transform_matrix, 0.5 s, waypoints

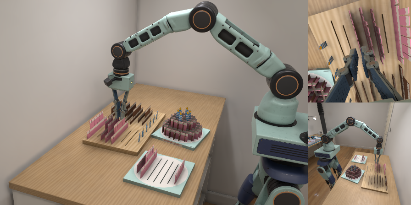R 647 -6 122, 0 0 -100, 100 -3 0, 10. Base. Camera 206 1111 669, 23 -90 -37, -96 -28 6
matrix: 0.034 0.999 0.005 0.647 0.999 -0.034 -0.003 -0.006 -0.003 0.005 -1.000 0.122; gripper: 0.010
base: 0.000 0.000 0.000

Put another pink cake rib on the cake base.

matrix: 0.035 0.999 0.005 0.646 0.999 -0.035 -0.003 -0.007 -0.003 0.005 -1.000 0.099
